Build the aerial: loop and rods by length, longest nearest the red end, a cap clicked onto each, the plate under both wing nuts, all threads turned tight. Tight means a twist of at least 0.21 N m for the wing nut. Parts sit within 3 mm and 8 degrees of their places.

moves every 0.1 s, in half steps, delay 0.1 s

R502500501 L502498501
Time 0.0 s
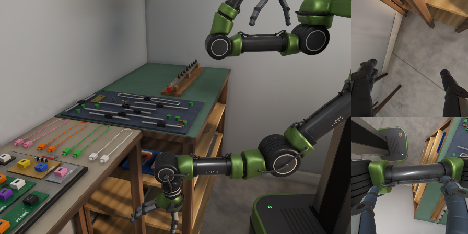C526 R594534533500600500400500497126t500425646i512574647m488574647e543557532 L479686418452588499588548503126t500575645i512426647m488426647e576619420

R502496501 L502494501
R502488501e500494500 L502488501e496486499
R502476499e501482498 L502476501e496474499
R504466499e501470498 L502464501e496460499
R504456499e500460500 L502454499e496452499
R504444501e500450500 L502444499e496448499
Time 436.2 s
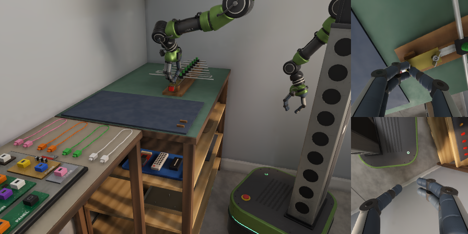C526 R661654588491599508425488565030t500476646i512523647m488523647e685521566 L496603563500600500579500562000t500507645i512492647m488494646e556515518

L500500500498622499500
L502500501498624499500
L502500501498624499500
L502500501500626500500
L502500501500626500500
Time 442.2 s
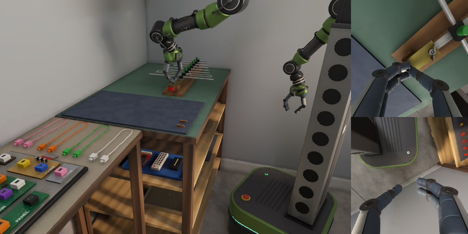C526 R661654588491599508425488565030t500476646i512523647m488523647e685521566 L497603563499600500593500538000t500507644i512493646m488494646e552513520

L500500500498604501500
L500500500499604502500
L499500502499604502500
L499500502498604501500
L499500502498604501500
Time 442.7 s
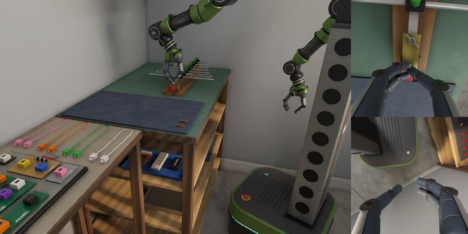C526 R661654588491599508425488565030t500476646i512523647m488523647e685521566 L497603563500600501592501460000t500507644i512493646m488494646e545507529

L499500502499604502500
L499500502499604502500
L501500502499604502500
L501500502499604502500
L501500502499602502500
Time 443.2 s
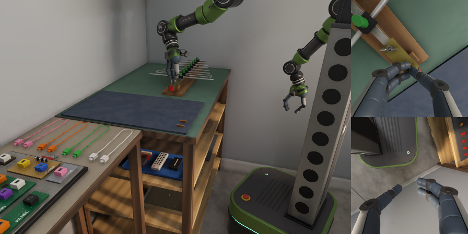C526 R661654587491599508425488565030t500476646i512523647m488523647e685521566 L497603563500600500535500406000t500507645i512493646m488495645e551508533

L499500502499596502500
L502500501499586502500t500478488i500521489m500513493
L502500501501562502500
L502500501501540502500
L502500501501520502500i500523488m500511494
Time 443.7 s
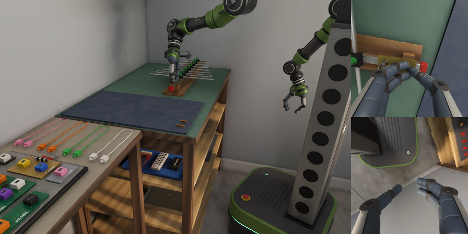C526 R661654588491599508425488565030t500476646i512523647m488523647e685521566 L497603563500600500474500403000t500507644i512490647m488496645e561515528

hold
hold
L500500500502480501500
L500500500502462501500t500484492i500518492m500508496
L500498500500464500500t500494498i500506498m500503499
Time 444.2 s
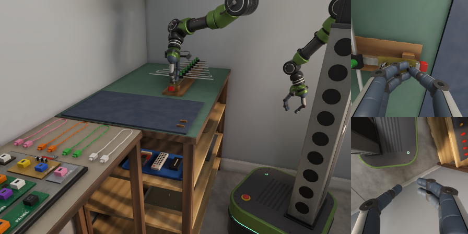C526 R661654587491599508425488565030t500476646i512523647m488523647e685521566 L497603563500600500476500403000t500507644i512490646m488496645e562515527

Lt500501500i500498500m500499500
Lt500502500i500496501m500499500
Lt500504499i500495500m500497499
L500500500502500501500t500504500i500496500m500497499
Li500498500
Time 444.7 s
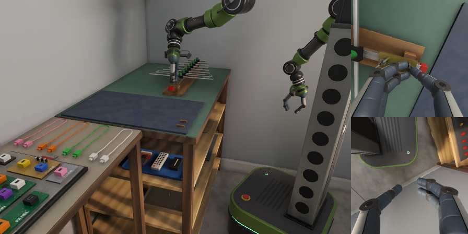C526 R661654588491599508425488565030t500476646i512523647m488523647e685521566 L497603564500600500488500401003t500511644i512487647m488493645e560514529

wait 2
L502498499
Lt500501500m500497501
Lm500496501
L502496499t500502501
L502484499m500497501
L502470499t500506501i500496500m500494501
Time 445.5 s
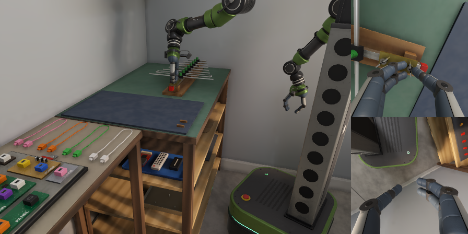C526 R661654588491599508425488565030t500476646i512523647m488523647e685521566 L497603564500600501488500401009t500513645i512486647m488488646e560514529

L505448497500506500500t500513500i500488500m500486501
L509430496500512500500t500514500i500487500m500486501
L530416487500522500500i500490500
L558416478500532500500m500495500
L590436464498542499500
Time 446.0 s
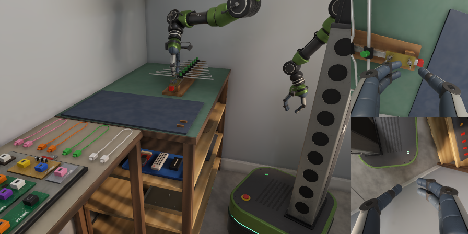C526 R661654588491599508425488565030t500476646i512523647m488523647e685521566 L498591563500600501481501402036t500528646i512474647m488474647e566518524

L613462455498550499500
L624484452498550499500
L624496454500548500500
L610500459500540500500
L592502464500532500500
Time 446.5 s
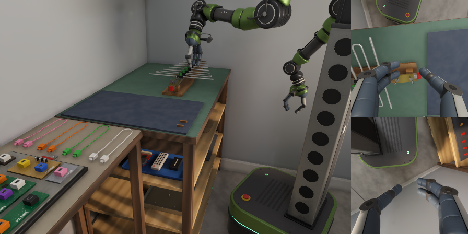C526 R661654587491599508425488565030t500476646i512523647m488523647e685521566 L522582554499600500448500414040t500529646i512472647m488472647e589525505

L572500471500522500500
L551500480500514500500
L530500489
hold
hold
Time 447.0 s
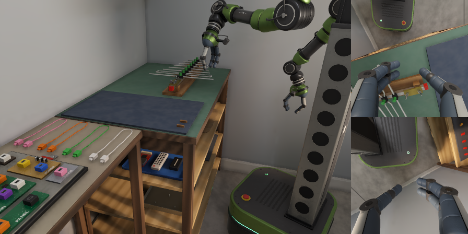C526 R661654587491599508425488565030t500476646i512523647m488523647e685521566 L537582549499600500434499424040t500529646i512472647m488472647e599524492

hold
hold
hold
hold
L500500500
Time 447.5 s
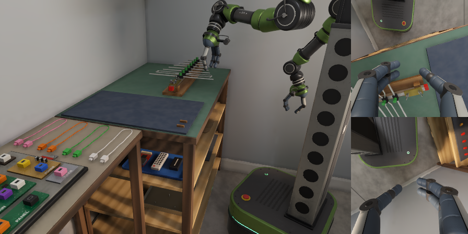C526 R661654587491599508425488565030t500476646i512523647m488523647e685521566 L538582549499600500434500424040t500529646i512472647m488472647e599524491

hold
hold
hold
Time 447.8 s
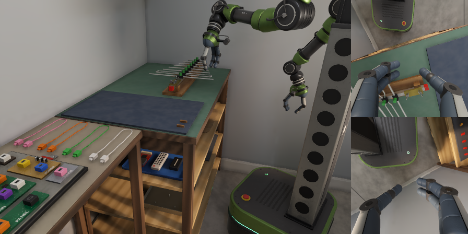C526 R661654587491599508425488565030t500476646i512523647m488523647e685521566 L538582549499600500434500424040t500529646i512472647m488472647e599524491

hold
hold
L501500498
done
